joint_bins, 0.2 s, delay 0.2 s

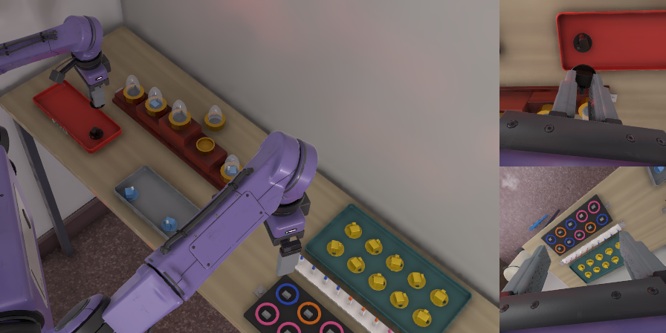R joints 152 22 42 67 10 -126 70, 519 -212 415, 0 0 -100, 0 100 0, 94. L joints 135 113 60 125 -43 -139 83, 332 468 128, 1 0 -100, -25 97 -1, 20. Torso joints 734. Base. Camera 260 -685 1323, 24 55 -80, 94 -35 5

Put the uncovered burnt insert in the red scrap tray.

128 128 128 128 128 128 128 255 134 141 117 128 109 133 113 33 128 128 128 128
